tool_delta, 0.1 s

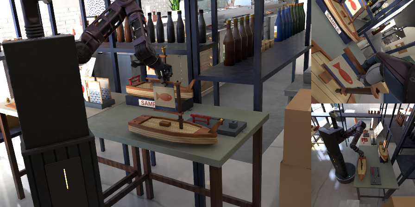R 16 366 1421, 24 97 -6, 49 -7 87, 0, tips 13 30 104, 20 44 105, 6 42 105, -9 36 47, -18 35 43. Base. Camera 629, -3 30 95, 100 8 0

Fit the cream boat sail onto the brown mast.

R502501506500500500499t500508497i499497499m499495497r500500500l501499501 B500500500
